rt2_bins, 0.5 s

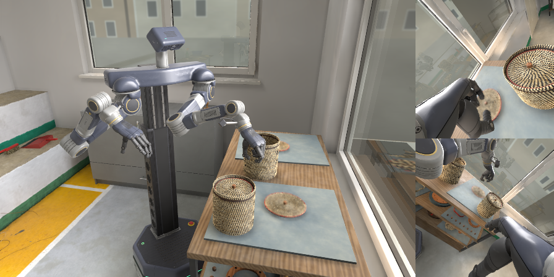R 360 -279 262, 2 3 -100, 71 70 3, 96, tips 15 -12 123, 21 106 124, 4 106 125, -13 107 122, -28 104 102. L 599 130 206, 7 0 -100, -99 -15 -7, 15, tips 18 -26 106, 18 -68 108, 6 -43 74, -10 -40 66, -21 -39 60. Base. Camera 1390 -577 752, -78 48 -39, 53 85 -1

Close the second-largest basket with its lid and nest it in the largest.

0 128 128 128 128 128 128 0 128 128 128 128 128 128 128 128 128 128 128 128 128 128 128 117 150 121 130 128 126 217 128 128 128 128 128 128 128 128 128 128 128 128 128 128 128 128 128 128
